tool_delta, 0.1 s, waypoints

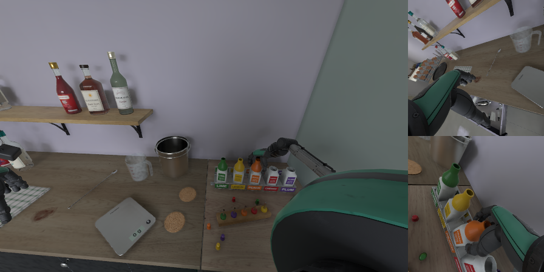R 280 517 588, 1 100 -1, -54 1 84, 61, tips 15 9 124, 24 84 125, 6 84 125, -10 41 66, -22 39 59. L -500 335 251, 0 100 0, 58 0 -81, 96, tips 15 12 123, 21 -106 124, 4 -106 125, -13 -107 122, -28 -104 102. Base. Head -36 29. Camera 656, 0 49 87, 100 0 0

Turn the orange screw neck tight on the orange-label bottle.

R499500500499501454489t500506500i500494500m500494500r500500500l500500500 L499499500500500500500 B500500500 E505504
